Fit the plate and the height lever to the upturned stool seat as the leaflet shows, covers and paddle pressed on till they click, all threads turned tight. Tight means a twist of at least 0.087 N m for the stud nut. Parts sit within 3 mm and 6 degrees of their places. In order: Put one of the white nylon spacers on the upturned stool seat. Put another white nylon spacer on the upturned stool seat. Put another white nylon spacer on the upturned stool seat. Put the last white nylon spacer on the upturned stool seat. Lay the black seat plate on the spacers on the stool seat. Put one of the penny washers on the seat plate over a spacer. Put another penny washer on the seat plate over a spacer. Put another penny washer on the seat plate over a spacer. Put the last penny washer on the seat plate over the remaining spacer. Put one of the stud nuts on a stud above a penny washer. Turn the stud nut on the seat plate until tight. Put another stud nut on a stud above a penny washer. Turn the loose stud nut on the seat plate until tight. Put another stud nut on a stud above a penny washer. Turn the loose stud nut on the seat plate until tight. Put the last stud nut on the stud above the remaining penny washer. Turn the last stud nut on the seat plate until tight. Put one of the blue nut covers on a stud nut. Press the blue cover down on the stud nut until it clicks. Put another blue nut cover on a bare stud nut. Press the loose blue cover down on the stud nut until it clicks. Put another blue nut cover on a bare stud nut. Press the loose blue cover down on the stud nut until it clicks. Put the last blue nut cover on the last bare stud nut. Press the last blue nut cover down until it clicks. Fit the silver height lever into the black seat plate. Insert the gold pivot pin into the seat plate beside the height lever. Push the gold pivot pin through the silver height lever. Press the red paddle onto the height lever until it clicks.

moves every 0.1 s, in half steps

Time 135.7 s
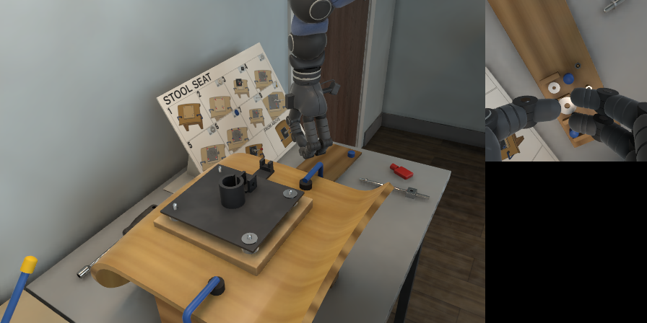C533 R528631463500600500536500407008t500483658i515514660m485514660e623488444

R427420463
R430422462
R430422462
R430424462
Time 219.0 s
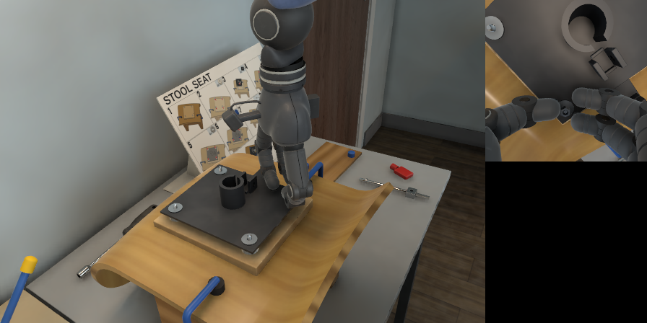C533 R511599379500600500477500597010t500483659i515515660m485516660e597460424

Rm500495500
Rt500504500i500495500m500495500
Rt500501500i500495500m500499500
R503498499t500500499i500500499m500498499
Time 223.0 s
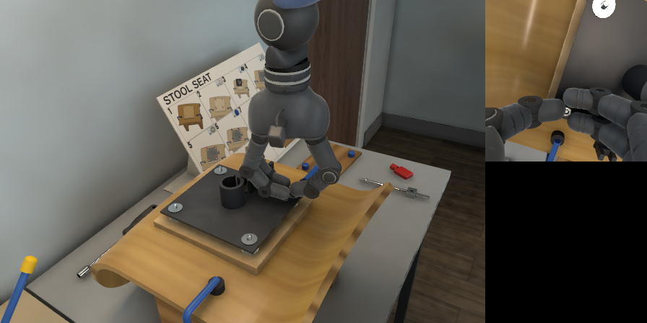C533 R512599378500600500406500534000t500488659i515506658m485513661e597481439

hold
R503498499500492500500t500504498m500494497
R503498499500484500500t500501499m500498499
R505498499500466500500t500499500i500501500m500501500
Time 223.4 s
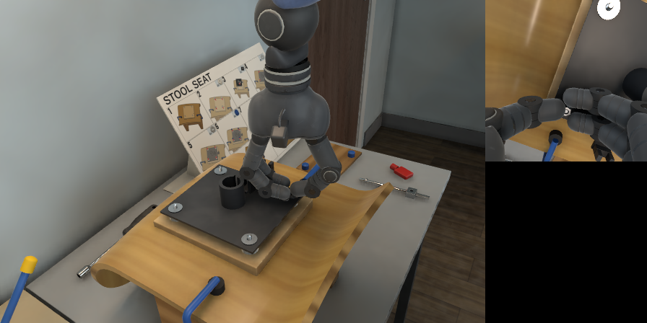C533 R512599378500600500404500526000t500487659i515506658m485512661e597481438

R505498499500446500500t500498500i500503500m500503500e505490496
R508496498500424500500t500496500i500504500m500504500
R508496498500410500500t500495500i500507501m500504500
R509496501499404502500t500497500m500502500
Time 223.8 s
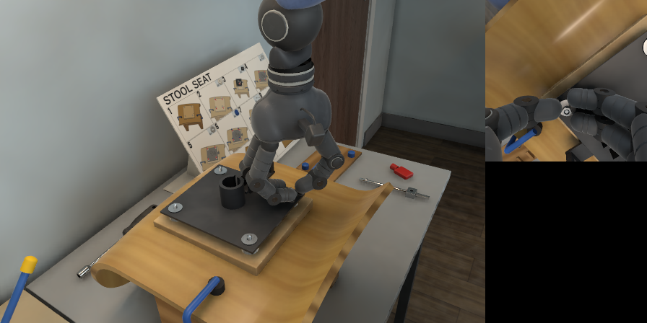C533 R513599378500600500403501477007t500484659i515510658m485516661e598478437

R508496502499406502500i500505502
R508496502500406500500m500500499e508488493
R506498501500406500500i500502501e505486491
R505498503498406499500
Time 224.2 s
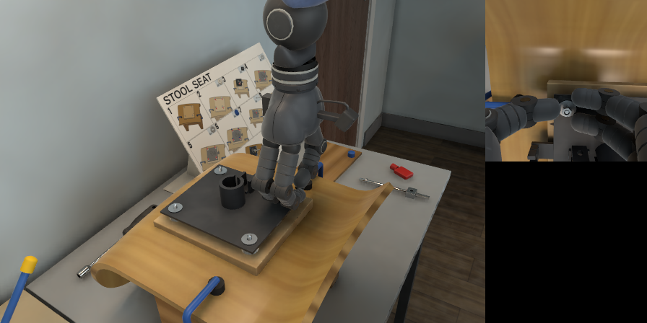C533 R514599379500600500448500414011t500482659i515515660m485516660e600475436

R504496505498406499500
R504496505500406500500
R504496505500406500500
R501498505500406500500
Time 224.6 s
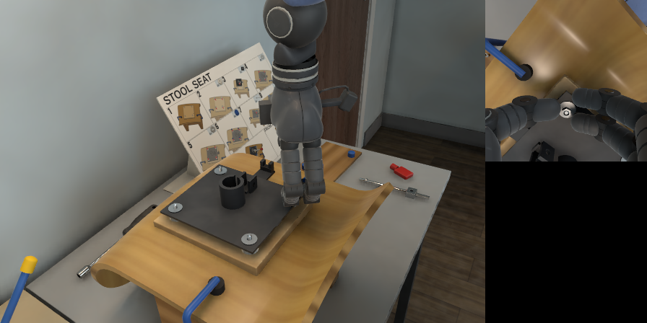C533 R515599380500600500516500401011t500482659i515515660m485517660e601473435

R500498504500406500500e502488492
R498496503500406500500
R498496503500406500500
R498494503499406502500
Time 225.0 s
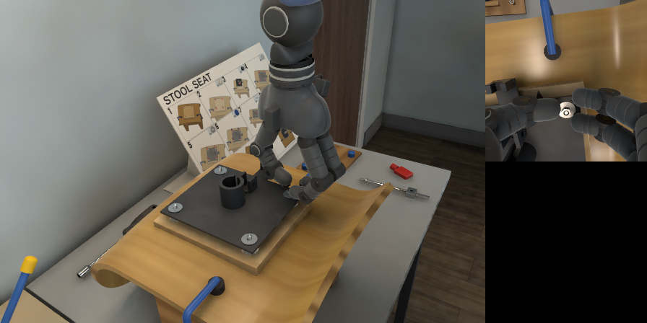C533 R514599382500600500576500435011t500482659i515515660m485517660e601471432

R497492501499406502500
R497490501500406500500e499484490
R497494498500404500500e494484487
R497496498500404500500
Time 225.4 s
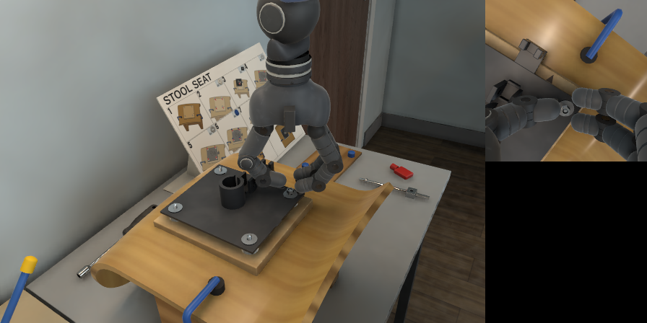C533 R513598382500600500600500501011t500482659i515515660m485517660e601467430

R497500498500402500500
R496502495498402499500
R497502494498404499500
R497500494499402502500e494488490
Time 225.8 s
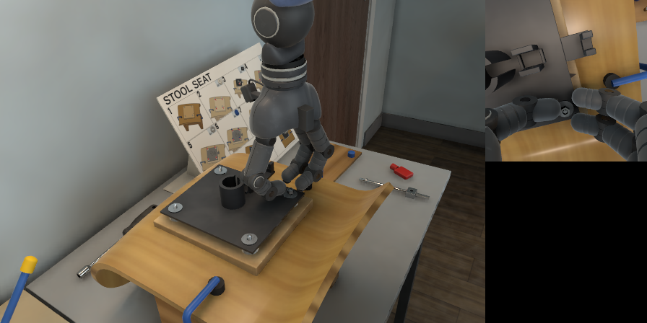C533 R511599381501600500580499560011t500482659i515515660m485517660e599465428

R499498495499402502500
R500496493500402500500
R501496491500402500500
R502498492498402499500
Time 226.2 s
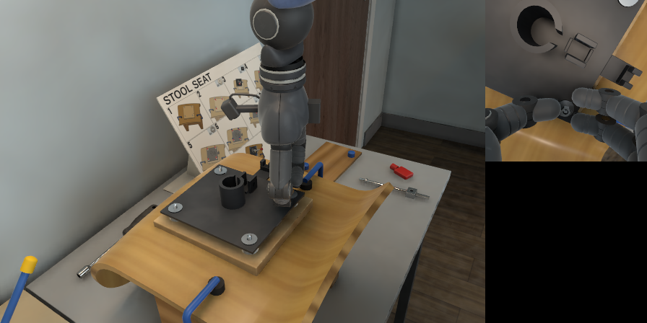C533 R511599380500600501510499600011t500482659i515515660m485517660e597461425

R504498493497404501500
R503496495499434502500e500492493
R503496495500472500500
R502496497
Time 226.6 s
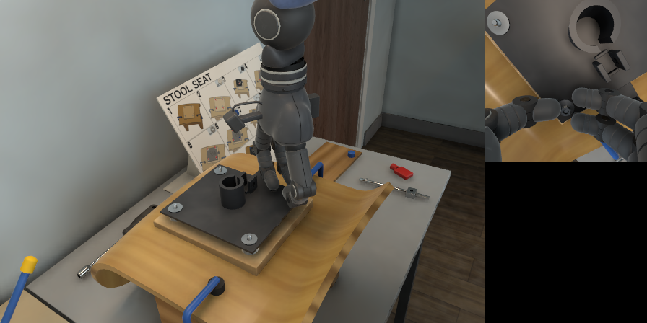C533 R511599379500600500471500596011t500482659i515515660m485517660e597459423

hold
Rt500503500i500498500m500497500
Rt500506500i500495500m500495500
Rm500495500
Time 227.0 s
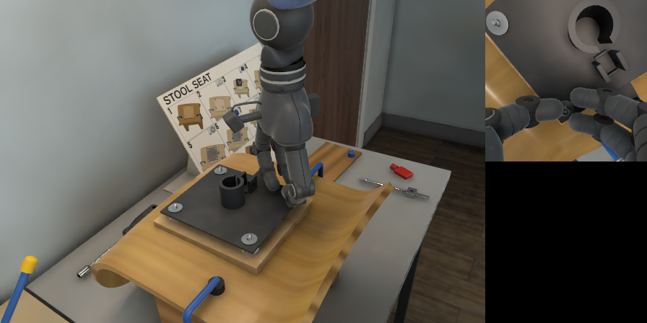C533 R511599379500600500471500596004t500486659i515513660m485513660e597459423

Rt500504500i500495500m500495500
Rt500499499i500495500m500495500
Rt500500499i500500499m500499499
Rt500503498i500500499m500497498
Rt500505497i500499498m500496497
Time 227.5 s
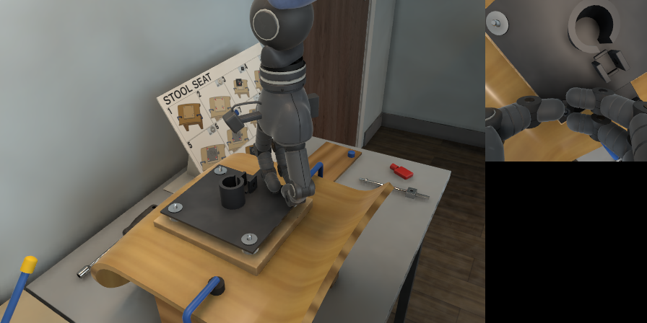C533 R511599379500600500471500596001t500487659i515509659m485512661e597459423

R504496498500502500500t500505497
R503496499500522500500t500506497i500497499m500495497
R501496503500550500500m500494497
R501498505502574501500
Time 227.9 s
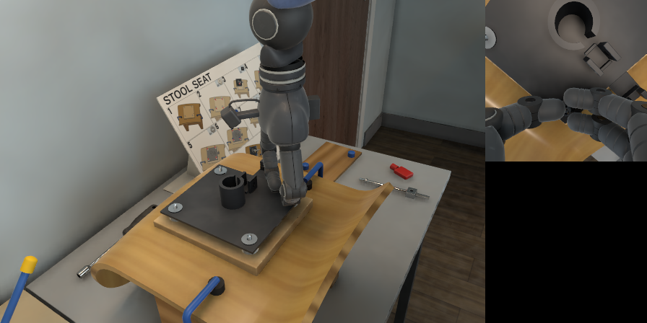C533 R511599380501600500496500600000t500487659i515506658m485512661e597460424

R503498506502590501500
R503498506502598501500
R505498507502598501500e507518516
R506498506502598501500e508516514
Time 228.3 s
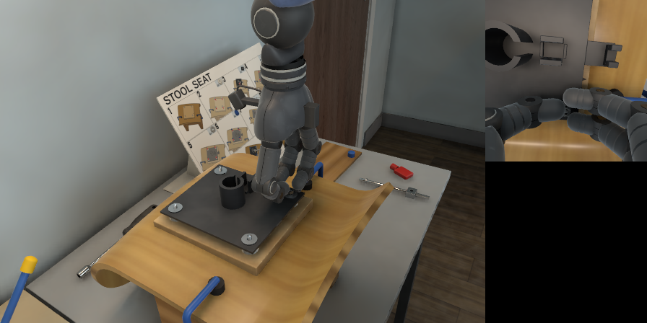C533 R511599381500600500562500578000t500487659i515506658m485512661e598464427

R508498507502600501500e508516514
R509498505500600500500
R510498503500598500500
R510498503502596501500
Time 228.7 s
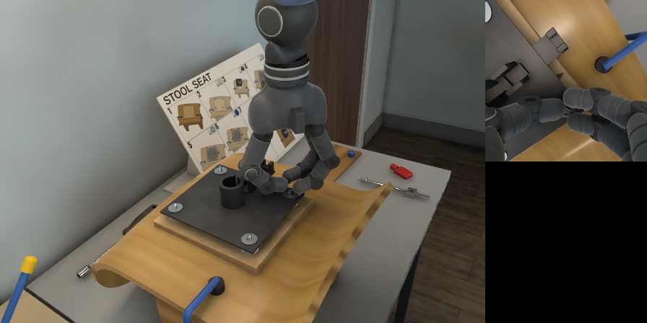C533 R512599382500600499597500525000t500487659i515506658m485512661e601467430

R511498502503594499500
R510498499501594498500e501512510
R510498499500594500500e502512508
R509498496502594501500
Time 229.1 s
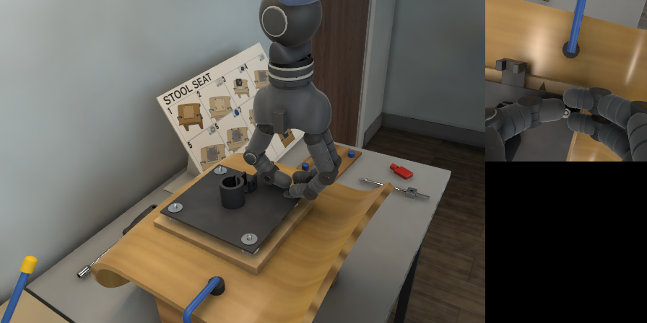C533 R513599382500600500586500448000t500488659i515506658m485512661e602469432

R509498496502596501500
R507498495500594500500
R506498494500594500500t500505497m500493496
R506498494501594498500
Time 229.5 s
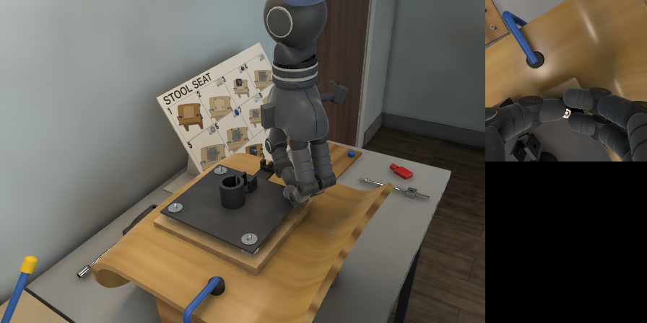C533 R514599381500600500531500405000t500488659i515506658m485513661e602473434

R504498493501594498500e494510506
R502498492500596500500
R502498492502596501500
R500498493502594501500
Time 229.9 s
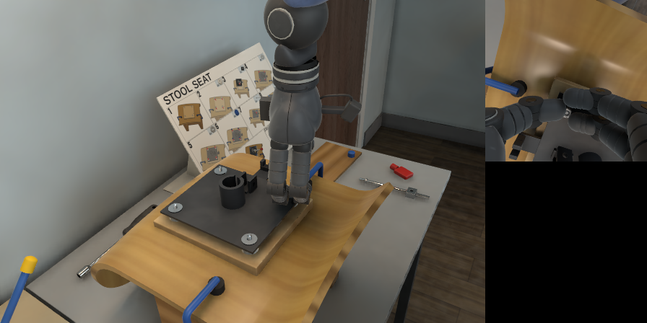C533 R515599379500600500462500408000t500488659i515506658m485513661e601475435

R499498495500594500500
R499498495500594500500e493512508
R498498496500594500500
R495498497502596501500
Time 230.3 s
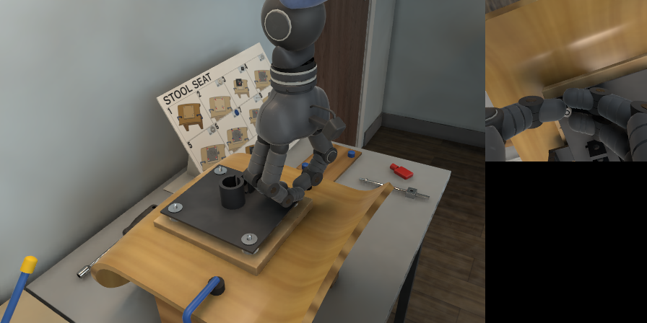C533 R514599378500600500411500454000t500488659i515506658m485513661e599477437

R495498497502596501500
R494498499500596500500
R496498500500598500500e494514506
R496498500500580500500
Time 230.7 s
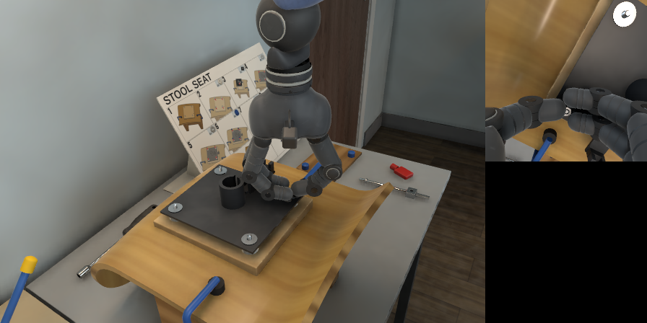C533 R512600378500600500403500523000t500488659i515506658m485513661e597480438

R498498499500542500500
hold
hold
R503498499502494501500t500503498m500494496
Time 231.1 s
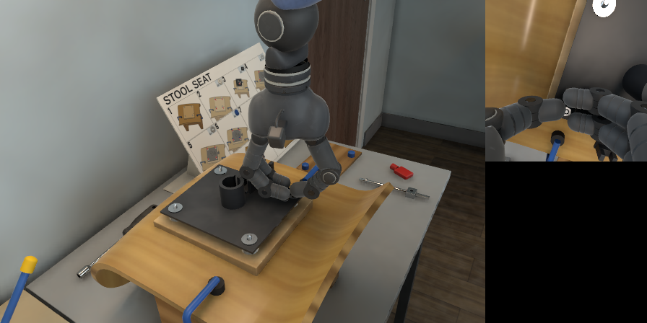C533 R512600378500600500406500533000t500488659i515506658m485513661e597481438

R503498499502484501500t500501499m500497498
R504498498500464500500t500499500i500501500m500501500
R505496499498444499500t500498500i500502500m500503500
R507496500498424499500t500497500i500504500m500504500
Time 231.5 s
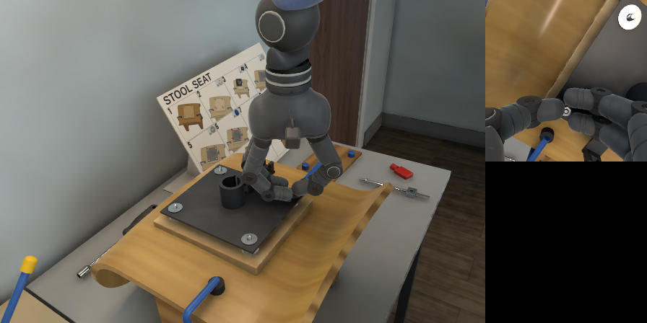C533 R512600378501600500400501503002t500486659i515507658m485514660e597480438

R510496499499410502500t500495500i500507501m500504500e512490495
R510496499499406502500t500497500i500507502m500502500
R509496501500406500500
R508498502500406500500i500503501
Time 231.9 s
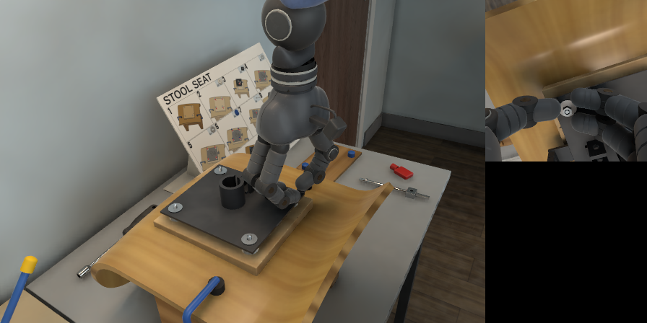C533 R514599379500600500422500437010t500483659i515514659m485517660e599477437

R505498503500406500500
R504498505500406500500e507490495
R504496505500404500500m500499500
R505496503498406499500
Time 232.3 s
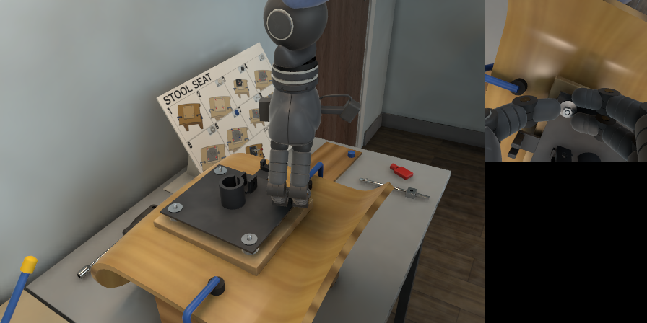C533 R514600380500600500481500402011t500483659i515515660m485516660e601475435

R504496505498408499500
R501498505500406500500e504488493
R500496504500406500500
R499496502500406500500
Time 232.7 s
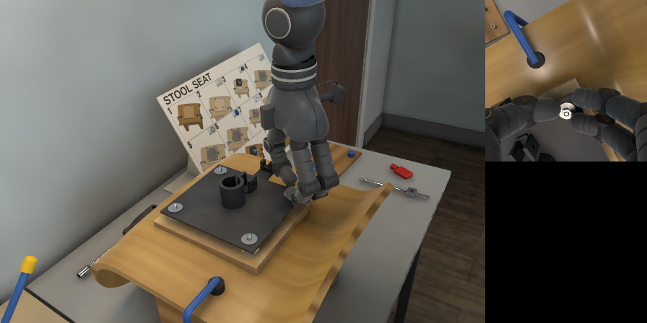C533 R514600381500600500541500409010t500483659i515515660m485516660e601472434

R498496503500406500500
R498494503499406502500
R496492502499408502500e502488492
R497492501500406500500e499484490
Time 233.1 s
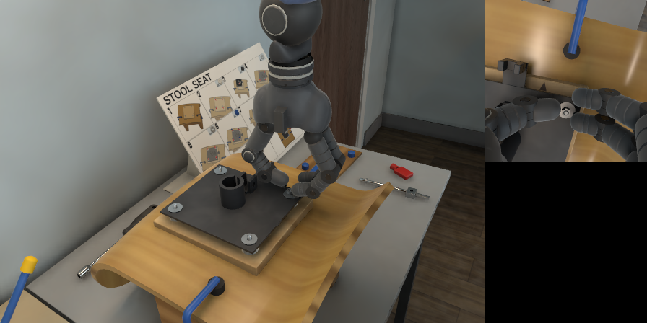C533 R513599382500600500594500465010t500483659i515515660m485516660e602469432

R497494498500404500500e494488490
R497496498500404500500
R497500498500402500500
R496504495497402501500
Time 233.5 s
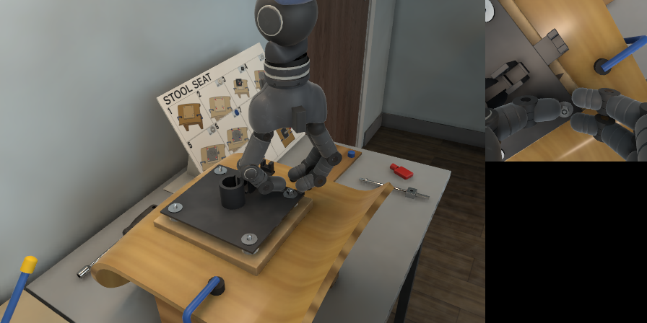C533 R512599382500600500593500537010t500483659i515515660m485516660e600466429

R496502495497402501500e492492491
R499500495500402500500
R500496493500402500500
R500496493499402502500
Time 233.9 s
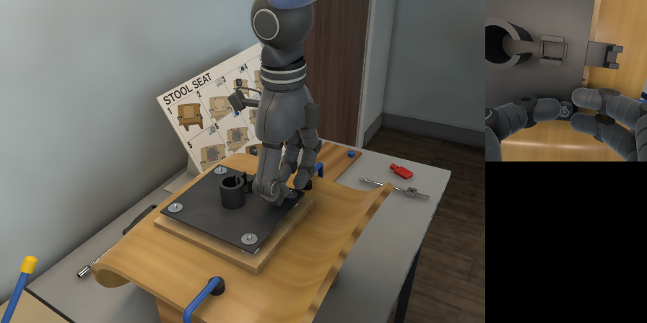C533 R511600381501600500553500585010t500483659i515515660m485516660e598463426

R500496493499402502500
R502498492500402500500
R503498490500406500500
R502496492498436499500e497492494
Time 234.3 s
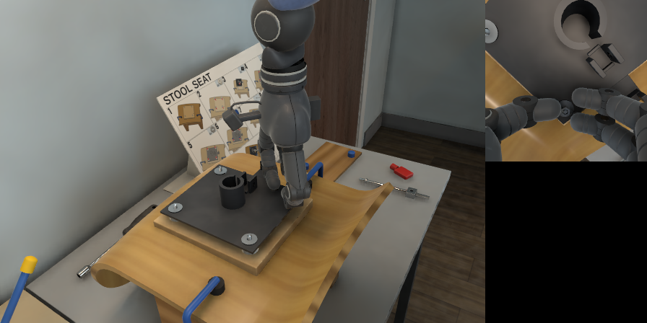C533 R511600379500600500477500597010t500483659i515515660m485516660e597461424

R502496497500474500500
hold
hold
Rt500503500i500498501m500497500
Rt500505500i500496501m500495500
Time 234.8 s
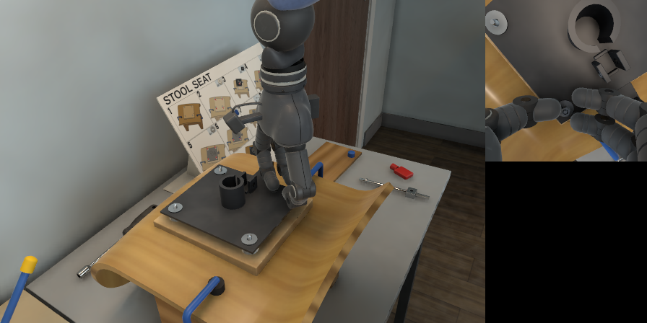C533 R511600379500600500471500596009t500483659i515515660m485515660e597460423

Rt500505500i500495500m500495500
Rt500504500i500495500m500494500
R503496499500502500500t500499500i500495500m500498500
R502498501500522500500t500501498i500499499m500498498
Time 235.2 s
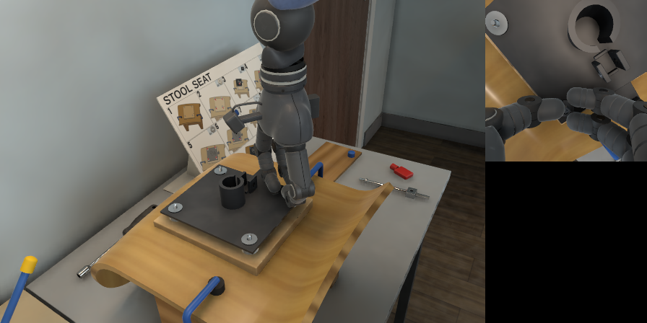C533 R511599379500600500472500596001t500487660i515509660m485511662e597459423

R503498502500548500500t500503497i500499498m500496497
R502498504500572500500t500506497i500498498m500495497
R504496505500590500500
R504496505502598501500t500506497m500494497
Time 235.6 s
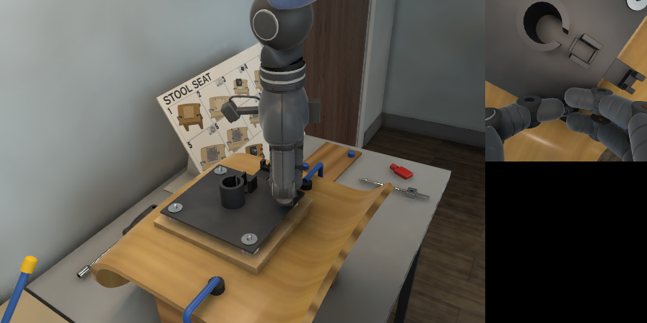C533 R511600380500600500521500598000t500486659i515507658m485511661e598462426

R506498506502598501500e504516514
R506498506502598501500e505514512
R506498506502600501500e505516515
R509498505502598501500e505518515
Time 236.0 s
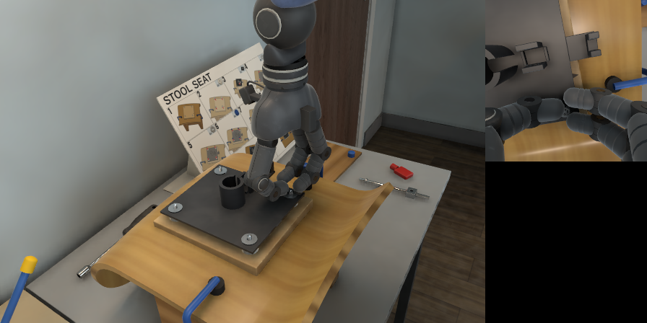C533 R511600381500600500582500558000t500487659i515507658m485511661e599465428

R510498503500596500500e505518515
R510498503500596500500
R509498501501596498500
R510498499503596499500
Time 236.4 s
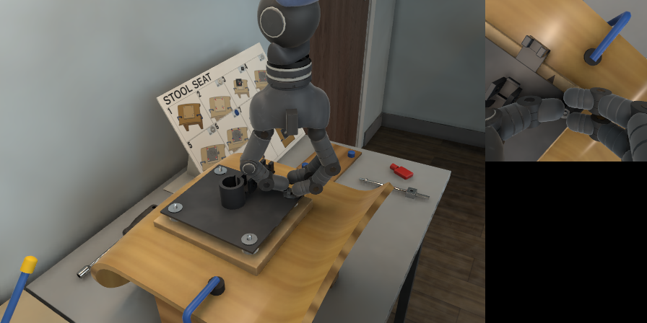C533 R513600382500600500599500490000t500487659i515507658m485512661e601468431

R508498498502594501500
R508498498500594500500
R509498496500594500500e502512508
R507498495500594500500
